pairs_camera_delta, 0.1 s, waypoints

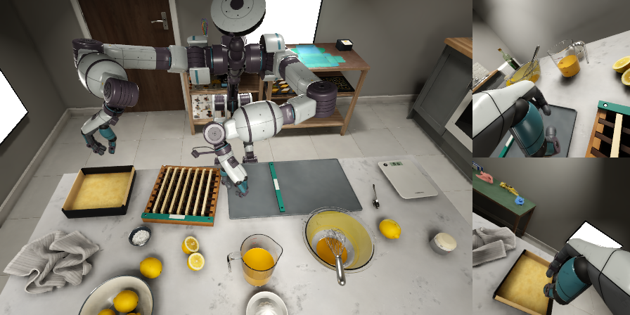R -478 -30 970, 0 72 69, -100 -1 0, 15, tips 22 40 153, 30 75 154, 6 76 155. L -9 134 1052, 0 73 68, -75 -45 48, 14, tips 24 -34 133, 26 -82 135, 9 -55 93. Base. Camera 913, 0 -72 -70

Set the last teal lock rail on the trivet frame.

R: position x=+0 y=+0 z=+0 rotation rx=-0.4 ry=-0.4 rz=+0.4 thumb thumb_x=+0 thumb_y=+0 thumb_z=+0 index index_x=+0 index_y=+0 index_z=+0 middle middle_x=+0 middle_y=-1 middle_z=+0 | L: position x=+50 y=-15 z=+16 rotation rx=+0.3 ry=-9.5 rz=-9.6 grip=+1 thumb thumb_x=+0 thumb_y=+0 thumb_z=+0 index index_x=+0 index_y=+0 index_z=+0 middle middle_x=+0 middle_y=+0 middle_z=+0 | base forward=+0 left=+0 turn_left=+0.0
